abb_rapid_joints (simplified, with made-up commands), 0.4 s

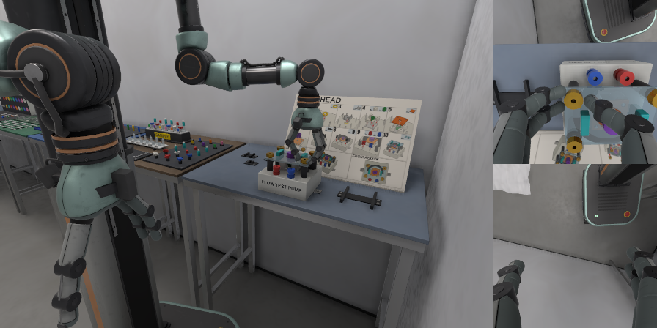R joints -44 19 125 13 -80 -79, 182 -290 137, 0 0 -100, 0 100 0, 126, tips 0 -75 146, 12 74 147, -12 74 147. L joints -2 -2 94 -2 -92 -21, 406 223 120, 0 0 -100, -93 36 0, 23, tips 0 20 144, 12 -19 146, -12 -20 146. Torso joints 945. Base. Camera 412 -512 374, -22 91 -35, 97 23 -2
T_ROB_R: MoveAbsJ [-44.1,18.6,125.3,13.5,-80.1,-79.2], v10, fine, tool0;
T_ROB_R: g_MoveTo 126.1;
T_ROB_R: Set_thumb [0.0,-74.9,145.6];
T_ROB_R: Set_index [11.5,73.6,146.7];
T_ROB_R: Set_middle [-11.5,73.6,146.7];
T_ROB_L: MoveAbsJ [-1.8,-2.4,93.9,-2.4,-92.3,-21.4], v10, fine, tool0;
T_ROB_L: g_MoveTo 22.7;
T_ROB_L: Set_thumb [0.0,20.3,144.2];
T_ROB_L: Set_index [11.5,-19.1,145.7];
T_ROB_L: Set_middle [-11.5,-19.9,146.1];
Set_torso [945.0];
Set_base [0.0,0.0,0.0];

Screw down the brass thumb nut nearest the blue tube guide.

T_ROB_L: MoveAbsJ [-1.8,-2.6,93.9,-2.4,-92.3,25.6], v10, fine, tool0;
T_ROB_L: g_MoveTo 26.5;
T_ROB_L: Set_thumb [0.0,22.2,145.0];
T_ROB_L: Set_index [11.5,-20.9,146.7];
T_ROB_L: Set_middle [-11.5,-20.7,146.6];
